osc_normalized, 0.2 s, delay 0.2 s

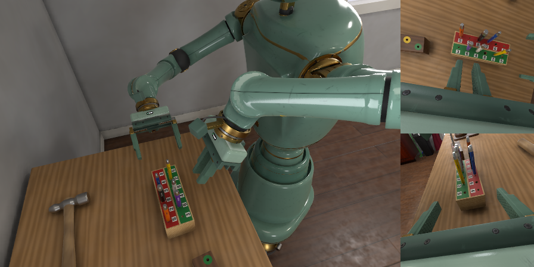R 534 150 85, -4 92 -39, 100 4 1, 105. L 460 321 161, 49 2 -87, 3 -100 0, 19. Camera 541 654 620, -17 -69 -70, -96 28 -4

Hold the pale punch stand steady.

[0.014, 0.098, -0.111, 0.000, 0.000, 0.000, -0.91, 0.113, -0.001, -0.100, 0.000, 0.000, 0.000, 0.66]
